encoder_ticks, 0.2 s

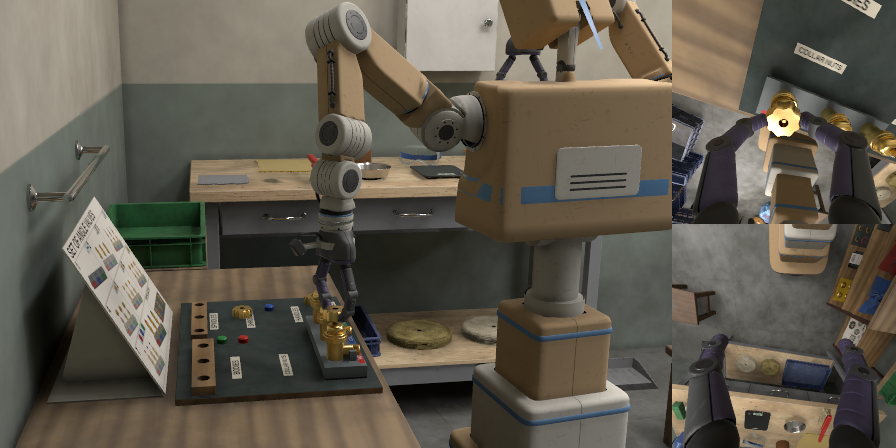R joints 155 -13 -147 64 -62 86 63, 393 -114 452, 0 0 -100, 0 100 0, 126, tips 0 -74 146, 0 74 147. L joints 17 132 -142 119 24 14 -104, -161 549 126, 0 0 -100, 96 26 0, 34, tips 0 25 145, 0 -26 146. Torso joints 516. Base. Camera -1484 967 609, 93 -29 -23, -30 -95 1
3816,1898,380,2773,1340,3023,2768,126,0,-74,146,0,74,147,2241,3553,427,3404,2325,2210,866,34,0,25,145,0,-26,146,516,0,0,2048

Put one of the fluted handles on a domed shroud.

3817,1898,380,2773,1339,3023,2768,126,0,-74,146,0,74,147,2250,3544,423,3401,2324,2201,867,19,0,-2,134,0,14,127,516,0,0,2048
